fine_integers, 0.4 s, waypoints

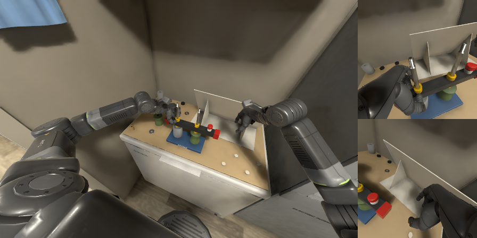R 532 -69 1062, -5 26 -97, 99 17 0, 31, tips 16 15 124, 15 79 125, 6 43 74, -10 40 66, -22 39 59. L 492 224 1022, 2 -49 -87, -100 -1 -2, 20, tips 17 -22 106, 17 -72 107, 6 -43 73, -10 -41 65, -21 -39 57. Base. Head 23 44. Camera 68 34 1480, 66 29 -70, 40 -92 0
53227,-6852,106208,-18909,-22364,-2454,3149,1557,1470,12424,1503,7890,12529,639,4347,7379,-970,3985,6597,-2171,3939,5945,49171,22365,102233,19485,-19450,5292,2040,1678,-2213,10613,1666,-7185,10741,594,-4321,7323,-968,-4050,6460,-2140,-3946,5731,0,0,0,4093,7687

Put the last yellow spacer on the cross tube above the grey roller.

53238,-6853,106204,-18907,-22360,-2461,3134,1614,1464,12469,1508,7857,12526,640,4349,7390,-974,3985,6602,-2157,3940,5956,49203,24166,103066,19484,-19450,5289,2022,1685,-2223,10606,1640,-7189,10732,571,-4343,7386,-973,-4022,6590,-2089,-3876,5918,18,-2,-2,4091,7685
